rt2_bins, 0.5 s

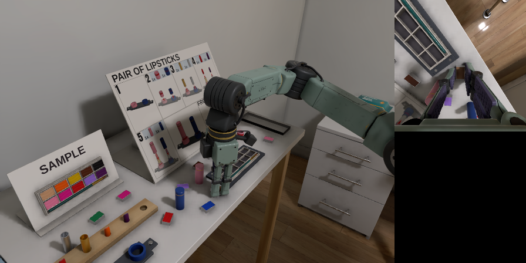R 593 267 23, 0 0 -100, -81 59 0, 20. Base. Camera 273 775 529, 52 -68 -51, -78 -62 2

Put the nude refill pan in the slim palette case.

0 128 128 141 128 128 112 223 128 128 128
